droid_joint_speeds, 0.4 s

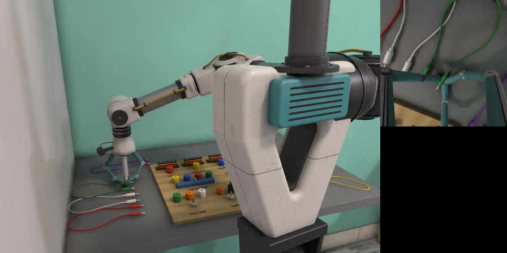R joints 92 -2 -110 75 95 -70 87, 595 145 -23, 0 0 -100, 98 -18 0, 5, tips 0 -12 164, 4 6 165, -5 6 165. Torso joints 336. Base. Camera -342 344 516, 86 -41 -31, -43 -90 -1

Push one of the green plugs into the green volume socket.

[0.00, 0.00, 0.00, 0.00, 0.00, 0.00, 0.00, 0.99, 0.000, 0.000, 0.003, 0.000, 0.000, 0.000, 0.000, 0.000, 0.000, 0.000, 0.000, 0.000, 0.000]
